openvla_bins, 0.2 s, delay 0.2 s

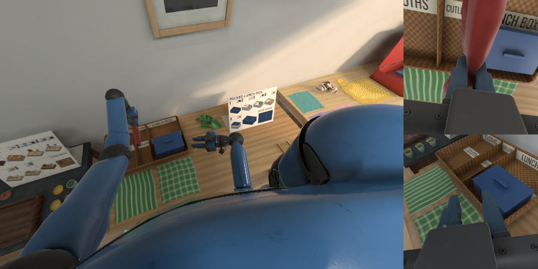R -39 45 742, -92 8 39, 14 -84 52, 31. L -411 -61 829, 1 53 85, 94 -29 17, 14. Base. Camera 1726, 0 -52 -85

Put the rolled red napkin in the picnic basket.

128 128 128 128 128 128 85 128 128 128 128 128 128 35 128 137 128
